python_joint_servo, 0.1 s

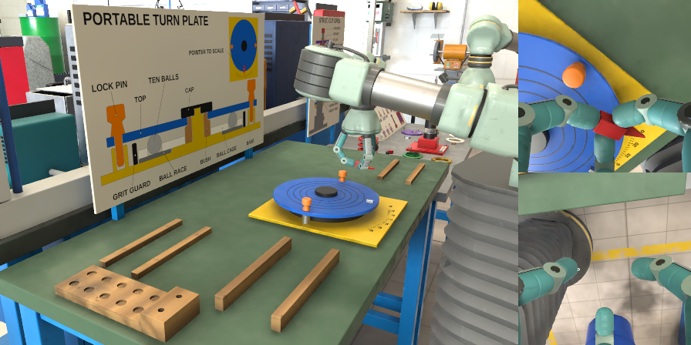R joints 115 68 -91 129 -114 127 -50, 342 -320 170, 0 0 -100, -38 -92 0, 54, tips 0 -35 147, 30 17 147, -30 17 147. L joints 102 21 -97 102 -113 103 -48, 467 51 87, 1 0 -100, -11 -99 -1, 14, tips 0 16 132, 12 -6 131, -14 -8 132. Torso joints 291. Base. Camera -114 993 424, 67 -68 -31, -71 -70 1
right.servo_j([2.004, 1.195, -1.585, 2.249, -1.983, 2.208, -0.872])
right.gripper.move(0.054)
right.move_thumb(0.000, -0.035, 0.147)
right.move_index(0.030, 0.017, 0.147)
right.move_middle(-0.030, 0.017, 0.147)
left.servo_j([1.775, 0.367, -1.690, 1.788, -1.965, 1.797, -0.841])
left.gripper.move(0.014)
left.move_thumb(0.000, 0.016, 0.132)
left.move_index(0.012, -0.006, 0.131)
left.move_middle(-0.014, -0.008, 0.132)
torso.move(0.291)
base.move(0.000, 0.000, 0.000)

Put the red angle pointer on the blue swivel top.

right.move_index(0.031, 0.017, 0.147)
left.servo_j([1.788, 0.540, -1.684, 2.061, -1.965, 1.787, -0.824])
left.gripper.move(0.000)
left.move_thumb(0.000, 0.012, 0.130)
left.move_index(0.009, -0.005, 0.130)
left.move_middle(-0.010, -0.004, 0.130)
